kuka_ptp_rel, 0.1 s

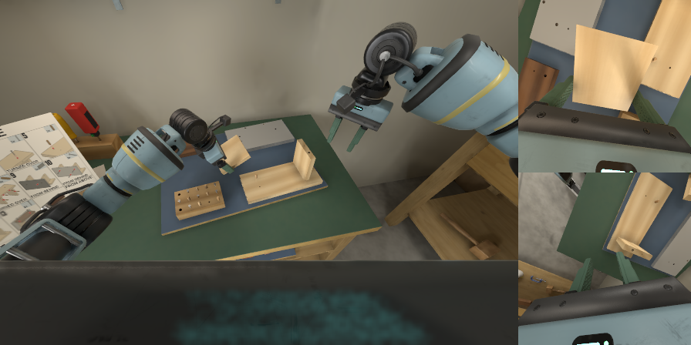R joints 92 41 -70 97 -90 102 -89, 471 -209 257, 0 8 -100, 58 81 7, 43. L joints 60 24 -50 86 49 -79 -20, 571 122 98, 35 -26 -90, -86 -46 -20, 100. Torso joints 513. Base. Head 0 50. Camera 95 0 584, 64 0 -77, 0 -100 0

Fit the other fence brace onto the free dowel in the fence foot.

R: PTP_REL {A1 0.43, A2 -1.87, A3 0.17, A4 -1.23, A5 0.27, A6 -0.20, A7 8.89}
R: GRIP(45.7)
L: PTP_REL {A1 -2.59, A2 0.09, A3 0.73, A4 3.80, A5 -3.20, A6 3.40, A7 3.68}
L: GRIP(89.9)
